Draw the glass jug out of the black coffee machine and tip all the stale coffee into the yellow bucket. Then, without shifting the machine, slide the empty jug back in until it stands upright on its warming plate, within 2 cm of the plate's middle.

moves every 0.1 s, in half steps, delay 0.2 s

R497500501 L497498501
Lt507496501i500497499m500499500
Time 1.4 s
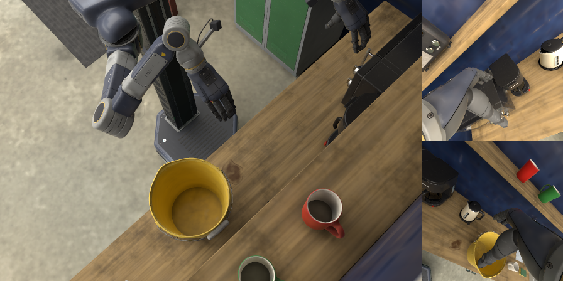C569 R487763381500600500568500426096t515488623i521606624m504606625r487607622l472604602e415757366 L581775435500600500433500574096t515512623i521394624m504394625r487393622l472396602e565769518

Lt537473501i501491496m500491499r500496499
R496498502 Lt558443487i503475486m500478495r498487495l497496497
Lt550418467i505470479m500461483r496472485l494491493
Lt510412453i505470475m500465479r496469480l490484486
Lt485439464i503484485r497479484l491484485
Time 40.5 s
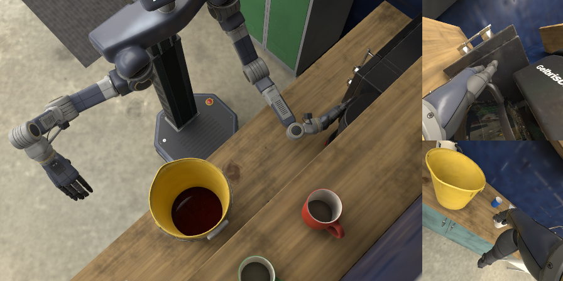C569 R369823342500600500567500426096t515488623i521606624m504606625r487607622l472604602e344830409 L614879412592487463462494408000t564404580i523420605m505416611r486421606l468432591e520878470

L461506521e483524527
L451506526e476530535
L444504529e471532536
L442500532
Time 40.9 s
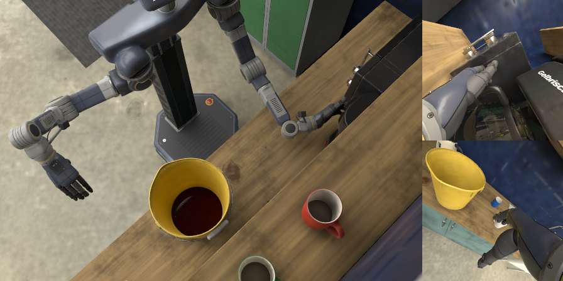C569 R369823342500600500567500426096t515488623i521606624m504606625r487607622l472604602e344830409 L608880415592487463462494408000t564404580i523420605m505416611r486421606l468431591e517882474

L442492539
L445480546
L449470551
L456468552
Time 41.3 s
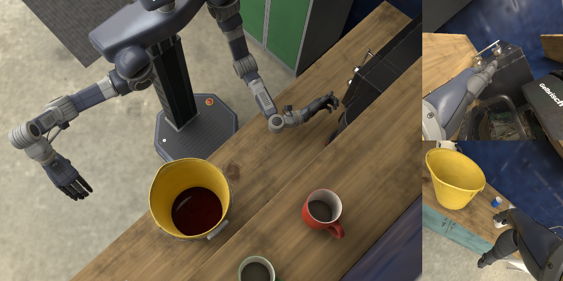C569 R369823342500600500567500426096t515488623i521606624m504606625r487607622l472604602e344830409 L597880421592488462462494408000t564404580i523420605m505416611r486421606l468431591e510890483

L466474543
L479482527
L490490513
hold
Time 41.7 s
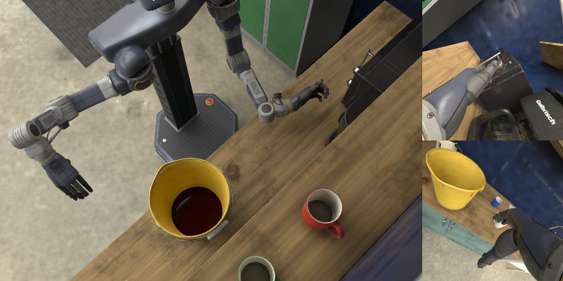C569 R369823343500600500567500426096t515488623i521606624m504606625r487607622l472604602e344830409 L587873431592488463462494408000t564404580i523420605m505416611r486421606l468431591e503894493

hold
L501500503
hold
hold
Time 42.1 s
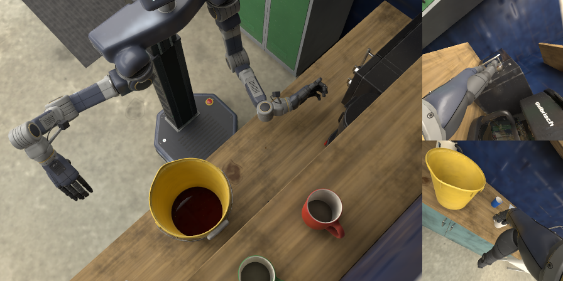C569 R369823342500600500567500426096t515488623i521606624m504606625r487607622l472604602e344830409 L586873432592487463462494408000t564404580i523420605m505416611r486421606l468431591e502895494

hold
hold
hold
hold
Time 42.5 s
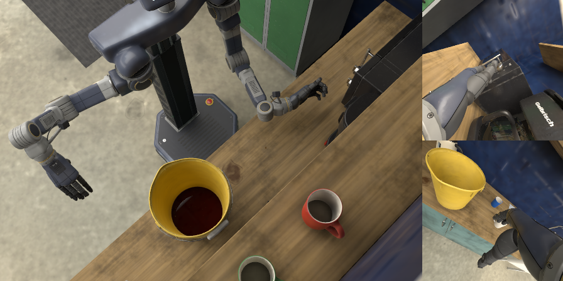C569 R369823342500600500567500426096t515488623i521606624m504606625r487607622l472604602e344830409 L586873432592487463462494408000t564404580i523420605m505416611r486421606l468431591e502895494

hold
hold
hold
hold
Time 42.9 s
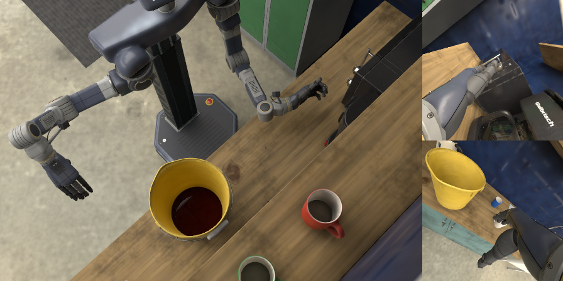C569 R369823342500600500567500426096t515488623i521606624m504606625r487607622l472604602e344830409 L586873432592487463462494408000t564404580i523420605m505416611r486421606l468431591e502895494

hold
hold
hold
hold
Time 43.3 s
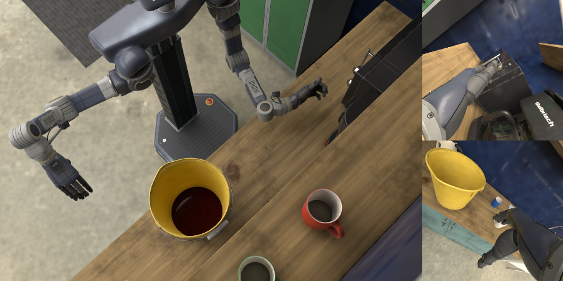C569 R369823342500600500567500426096t515488623i521606624m504606625r487607622l472604602e344830409 L586873432592487463462494408000t564404580i523420605m505416611r486421606l468431591e502895494

done
